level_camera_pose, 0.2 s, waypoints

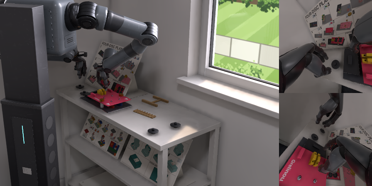R -205 742 2196, 7 99 9, -46 -5 89, 38, tips 16 9 124, 27 83 125, 6 44 75, -13 41 67. L -339 709 2254, 0 100 0, -22 0 -97, 28, tips 17 -25 123, 26 -69 124, 6 -70 125, -13 -41 66. Base. Camera 849, 0 34 94, 100 0 0
R449685799507599509454495589038t500500500i500500500m500500500r500500500 L415677814500600500478500403028t500500500i500500500m500500500r500500500 B500500500

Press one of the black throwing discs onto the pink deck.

R449683799507599509454495589038t500499500 L415677814500600499478499403028t499500500
